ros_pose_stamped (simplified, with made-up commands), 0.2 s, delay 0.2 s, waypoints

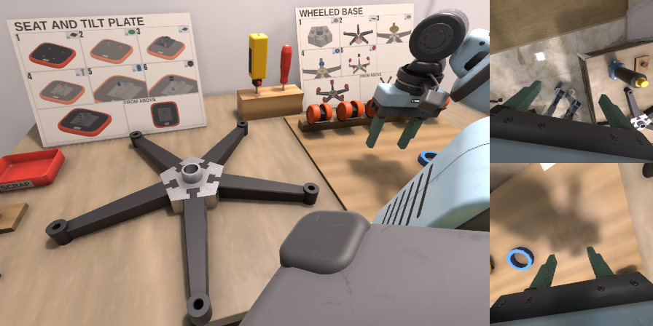R 219 -588 68, 0 2 -100, 81 58 1, 58. L 502 264 276, 1 -1 -100, 44 -90 1, 110. Base. Head -52 40. Camera 206 -67 363, 47 -60 -65, -79 -62 0
right_pose: {position: {x: 0.2191, y: -0.5884, z: 0.0675}, orientation: {x: -0.457, y: -0.889, z: -0.007, w: 0.003}}
right_gripper: {position: 0.0584}
left_pose: {position: {x: 0.5020, y: 0.2645, z: 0.2758}, orientation: {x: 0.975, y: 0.223, z: 0.002, w: 0.003}}
left_gripper: {position: 0.1100}
base: {forward: 0.0000, left: 0.0000, turn_left: 0.000}
head: {pan: -0.908, tilt: 0.705}

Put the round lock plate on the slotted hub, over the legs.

right_pose: {position: {x: 0.1307, y: -0.6702, z: 0.0675}, orientation: {x: -0.678, y: -0.735, z: -0.006, w: 0.003}}
left_pose: {position: {x: 0.5025, y: 0.2643, z: 0.2748}, orientation: {x: 0.975, y: 0.221, z: 0.001, w: 0.002}}
base: {forward: 0.0000, left: 0.0003, turn_left: 0.000}
head: {pan: -0.906, tilt: 0.700}
